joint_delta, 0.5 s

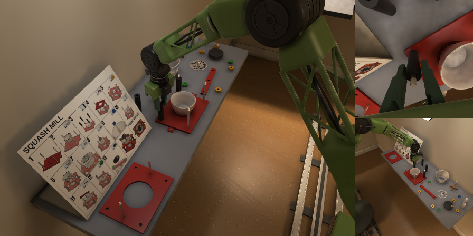R joints 6 38 94 0 48 0, 892 -82 75, 0 0 -100, -10 -100 0, 27. Torso joints 549. Base. Camera 372 543 855, 40 -57 -72, -81 -58 1

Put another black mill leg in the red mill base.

R500493493498515501511 B500500500
